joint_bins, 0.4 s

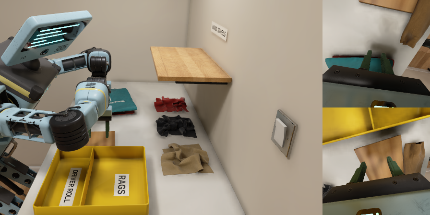R joints 132 35 -86 121 99 -94 -3, 419 -112 69, 0 1 -100, -100 0 0, 60. L joints 131 40 -81 126 102 -98 -4, 403 145 87, 0 1 -100, -100 1 0, 27. Torso joints 278. Base. Camera 536 -1184 661, 11 91 -40, 99 -10 5

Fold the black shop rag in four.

129 123 130 122 125 125 108 127 129 130 128 126 124 129 142 62 128 128 128 128
